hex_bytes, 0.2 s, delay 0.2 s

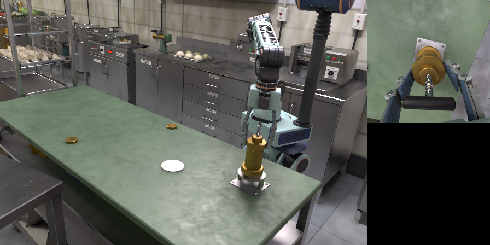R 268 465 975, -2 100 0, 97 2 -26, 67. Base. Camera 644, 2 39 92, 100 -4 0

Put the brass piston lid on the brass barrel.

8027FB7BC800800800992800800800
